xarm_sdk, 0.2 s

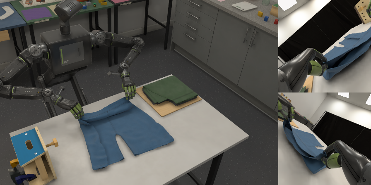R 460 -129 86, 48 33 -81, 67 46 58, 0, tips 17 47 122, 21 60 126, 4 55 124, -12 51 122, -27 54 109. L 455 207 77, 56 -19 -80, -76 26 -59, 0, tips 16 -48 121, 23 -60 126, 4 -54 124, -12 -51 122, -27 -53 109. Base. Camera 1729 -628 1315, -64 46 -62, 56 83 5
right.set_servo_cartesian([459.6, -128.9, 85.5, 144.4, 0.3, 124.4])
right.set_gripper_position(0)
right.move_thumb(17.0, 46.5, 121.7)
right.move_index(21.1, 60.0, 126.2)
right.move_middle(3.6, 55.1, 124.1)
right.move_ring(-12.2, 51.1, 122.0)
right.move_little(-27.2, 53.9, 109.0)
left.set_servo_cartesian([455.4, 207.3, 77.0, -143.5, 0.4, -108.9])
left.set_gripper_position(0)
left.move_thumb(16.4, -48.4, 120.8)
left.move_index(23.0, -59.7, 126.1)
left.move_middle(3.7, -53.9, 124.0)
left.move_ring(-12.3, -51.0, 121.5)
left.move_little(-27.2, -53.4, 109.3)
base.move(0.0, 0.0, 0.0)

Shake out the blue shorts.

right.set_servo_cartesian([423.8, -129.1, 57.7, 146.4, 0.5, 127.4])
right.move_thumb(19.3, 68.1, 109.8)
right.move_index(19.8, 40.0, 118.1)
right.move_middle(4.3, 50.1, 121.8)
left.set_servo_cartesian([419.7, 208.5, 49.2, -145.1, 0.4, -108.9])
left.move_thumb(18.8, -68.2, 109.9)
left.move_index(20.1, -39.9, 117.9)
left.move_middle(4.2, -50.0, 121.1)
left.move_ring(-12.3, -51.1, 121.6)
left.move_little(-27.2, -53.5, 109.3)
base.move(0.1, 0.0, 0.0)
